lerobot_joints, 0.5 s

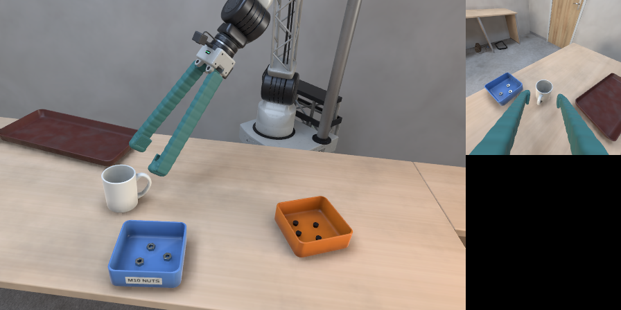R joints -31 13 114 127 -28 79, 873 314 127, 65 -5 -76, -9 -100 -1, 100. Torso joints 175. Camera 1195 986 602, -56 -63 -54, -77 63 7
{"j1.pos": -31.5, "j2.pos": 13.2, "j3.pos": 114.3, "j4.pos": 126.8, "j5.pos": -28.5, "j6.pos": 79.2, "grip.pos": 53, "t1.pos": 175.3}

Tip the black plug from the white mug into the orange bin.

{"j1.pos": -30.6, "j2.pos": 15.0, "j3.pos": 114.3, "j4.pos": 124.0, "j5.pos": -26.9, "j6.pos": 81.6, "grip.pos": 53, "t1.pos": 175.2}
